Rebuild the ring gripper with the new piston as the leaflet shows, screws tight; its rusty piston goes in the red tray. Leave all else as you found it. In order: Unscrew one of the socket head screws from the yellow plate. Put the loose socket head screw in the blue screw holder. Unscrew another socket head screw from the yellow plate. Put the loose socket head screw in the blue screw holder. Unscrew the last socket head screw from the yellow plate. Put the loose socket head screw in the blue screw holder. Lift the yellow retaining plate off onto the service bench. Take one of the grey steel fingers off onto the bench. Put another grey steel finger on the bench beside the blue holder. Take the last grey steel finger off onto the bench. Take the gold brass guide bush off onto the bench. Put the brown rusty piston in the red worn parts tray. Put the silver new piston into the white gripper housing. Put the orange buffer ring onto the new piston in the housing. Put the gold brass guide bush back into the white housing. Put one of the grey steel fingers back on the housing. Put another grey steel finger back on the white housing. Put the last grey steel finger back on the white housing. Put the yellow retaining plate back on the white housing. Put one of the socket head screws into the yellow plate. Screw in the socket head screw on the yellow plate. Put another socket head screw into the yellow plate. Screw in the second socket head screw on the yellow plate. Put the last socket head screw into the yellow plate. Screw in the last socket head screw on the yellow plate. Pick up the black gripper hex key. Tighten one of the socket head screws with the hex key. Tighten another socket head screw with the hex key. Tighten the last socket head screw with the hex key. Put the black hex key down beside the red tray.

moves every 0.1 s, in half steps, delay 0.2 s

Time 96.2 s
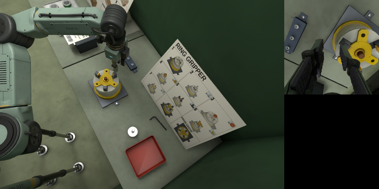C568 R487646336501600501454501411030e400610345

R496536461498502501500
R498566480e494526510
R500572493e494528510
R501556497e492526510
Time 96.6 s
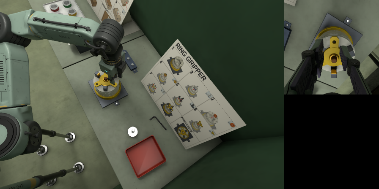C568 R485649324500600501451501413030e400612345

R500536500e497520506
R500514500e497508502
Re500500500
hold
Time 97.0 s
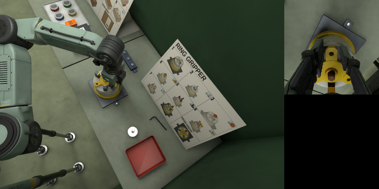C568 R485660323500600500452500413030e399616347

hold
R500500500500500500470
hold
hold
